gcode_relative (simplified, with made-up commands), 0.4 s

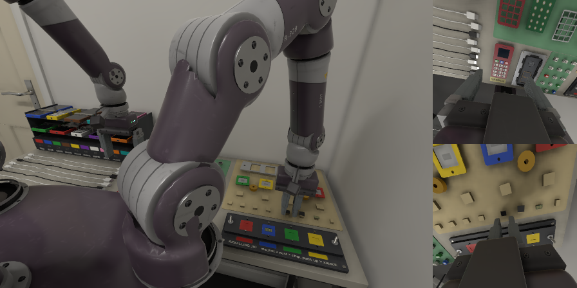R 335 -392 32, 0 0 -100, -6 -100 0, 18. L 332 92 143, 0 0 -100, 0 -100 0, 94. Base. Camera -127 -286 438, 88 19 -44, 22 -98 1

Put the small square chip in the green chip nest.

T1 G91 G1 X0.0 Y0.8 Z-10.7 A0.1 B0.1 C-0.5 S17.9
